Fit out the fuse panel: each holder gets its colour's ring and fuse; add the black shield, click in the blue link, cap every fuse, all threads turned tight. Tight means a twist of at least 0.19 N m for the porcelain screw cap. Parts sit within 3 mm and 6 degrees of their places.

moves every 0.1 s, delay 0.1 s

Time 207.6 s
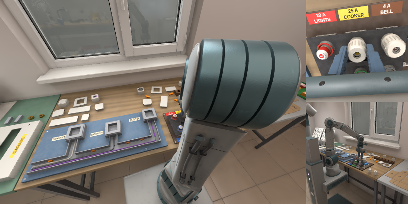C544 R548623351500600500598499521033e524521278

hold
hold
R500500500500495500500
R500500500500475500500
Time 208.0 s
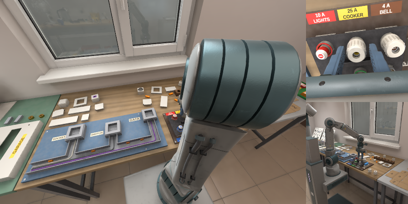C544 R548623351500600500598500521043e524521278

R500500500500453500500
R500500500500442500500
R500500500500440500500
R500500500500440500500
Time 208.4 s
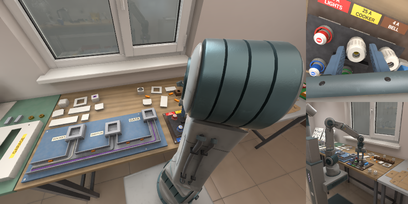C544 R548623351500600500570500571043e524521278

R500500500500441500500
R500500500500441500500
R500500500500440500500
R500500500500440500500
